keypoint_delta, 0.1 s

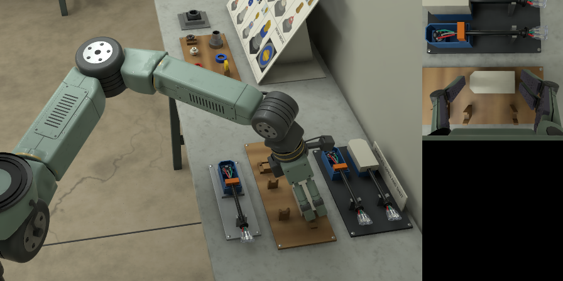R 205 886 773, 36 93 6, 17 0 -99, 104. Camera 909, 0 69 73, 100 0 0

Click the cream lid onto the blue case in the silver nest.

R500500500507500461493500539
